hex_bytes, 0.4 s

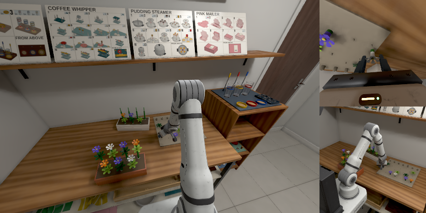R 16 698 604, -33 87 38, -75 1 -66, 38. Base. Camera 765, 0 56 83, 100 0 0

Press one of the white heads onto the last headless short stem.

47486E5EF8477FD877FFF800800800
